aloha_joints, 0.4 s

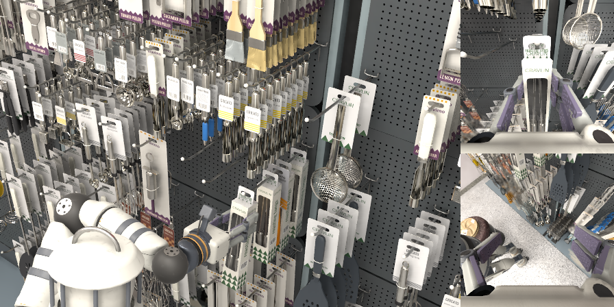R joints 151 76 100 108 131 90 4, 330 -243 1130, 37 58 -73, 75 -65 -14, 120. L joints 144 25 91 117 45 96 91, 494 68 1180, 99 8 -14, 8 -100 0, 42. Torso joints 402. Camera -358 -612 2050, 64 54 -54, 66 -75 3
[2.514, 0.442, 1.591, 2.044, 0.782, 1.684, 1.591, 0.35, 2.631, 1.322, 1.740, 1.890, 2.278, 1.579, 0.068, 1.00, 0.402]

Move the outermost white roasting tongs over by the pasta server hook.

[2.549, 0.437, 1.635, 2.054, 0.853, 1.721, 1.584, 0.32, 2.631, 1.323, 1.740, 1.891, 2.277, 1.579, 0.069, 1.00, 0.402]
